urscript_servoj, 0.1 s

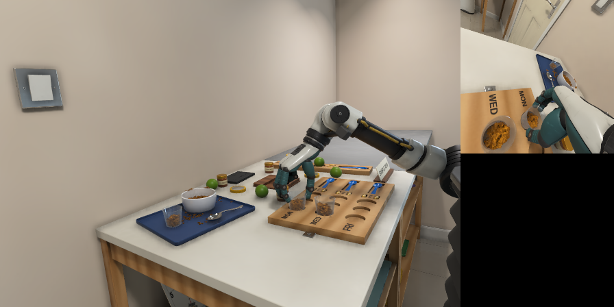R joints 11 28 118 46 -87 -17, 458 -271 53, 0 0 -100, 82 58 0, 42, tips 15 17 125, 24 74 125, 6 74 126, -10 43 56, -22 42 51. Torso joints 334. Base. Camera 262 448 316, 46 -87 -18, -89 -46 -7
servoj([0.1877, 0.4959, 2.0539, 0.7963, -1.5158, -0.2997])
rq_move(143)
set_thumb([0.015, 0.017, 0.125])
set_index([0.024, 0.074, 0.125])
set_middle([0.006, 0.074, 0.126])
set_ring([-0.010, 0.043, 0.056])
set_little([-0.022, 0.042, 0.051])
set_torso([0.334])
set_base([0.000, 0.000, 0.0000])

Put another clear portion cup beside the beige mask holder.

rq_move(133)
set_thumb([0.015, 0.014, 0.125])
set_index([0.024, 0.077, 0.125])
set_middle([0.005, 0.077, 0.126])
set_ring([-0.011, 0.042, 0.056])
set_base([0.000, 0.000, -0.0004])
